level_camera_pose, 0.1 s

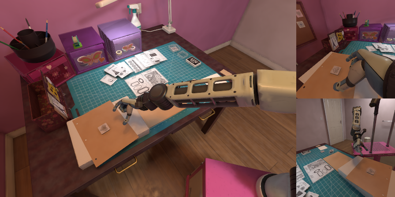R -125 543 341, -56 71 -44, -62 0 79, 48, tips 13 -2 104, 13 81 104, 5 37 62, -8 34 56, -18 33 50. Camera 1454, 0 78 63, 100 0 0
R469636335444571456438500579048t500500500i500500500m500500500r500500500l500500500

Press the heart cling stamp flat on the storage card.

done
